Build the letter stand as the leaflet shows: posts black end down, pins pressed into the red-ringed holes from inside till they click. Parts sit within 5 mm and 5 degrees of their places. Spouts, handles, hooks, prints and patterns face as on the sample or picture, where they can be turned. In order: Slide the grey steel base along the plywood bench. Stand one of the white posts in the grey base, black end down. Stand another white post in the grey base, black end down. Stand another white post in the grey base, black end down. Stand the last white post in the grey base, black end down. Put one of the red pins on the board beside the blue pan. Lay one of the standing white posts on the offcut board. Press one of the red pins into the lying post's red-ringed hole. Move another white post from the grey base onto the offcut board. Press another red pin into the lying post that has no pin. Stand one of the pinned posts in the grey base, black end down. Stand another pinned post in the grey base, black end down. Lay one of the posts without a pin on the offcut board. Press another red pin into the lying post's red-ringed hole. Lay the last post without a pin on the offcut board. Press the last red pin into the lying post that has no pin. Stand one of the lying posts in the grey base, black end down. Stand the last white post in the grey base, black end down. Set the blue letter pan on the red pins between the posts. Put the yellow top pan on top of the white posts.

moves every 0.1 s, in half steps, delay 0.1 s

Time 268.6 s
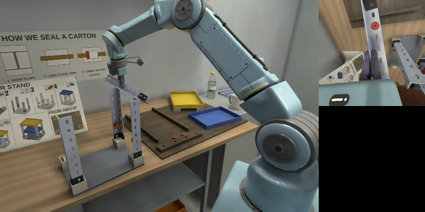C523 R462564459505598520564513424002e524495404

R560556566517506467500e477542522
R556560563517506467500
R553568559517508467500
R544572550515506467500
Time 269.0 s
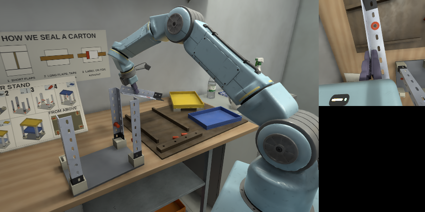C523 R477578476531589533562507422002e517507409

R537578543515506467500
R529582534514504470500
R520580525511502476500
R514572514508502483500
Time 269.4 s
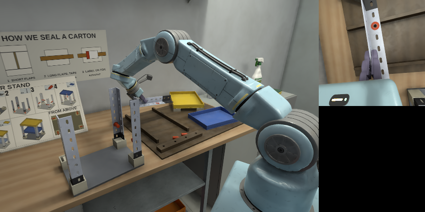C523 R483592484550578539559502420002e511519412

R507562509504502489500
R503540504
R500524500
R500510498
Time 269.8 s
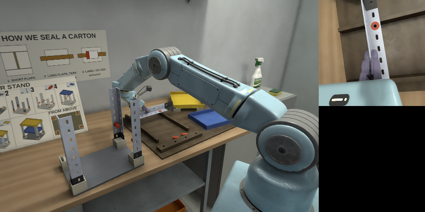C523 R485606487556572541559500419002e506531414

hold
R500498500502500500500
hold
hold
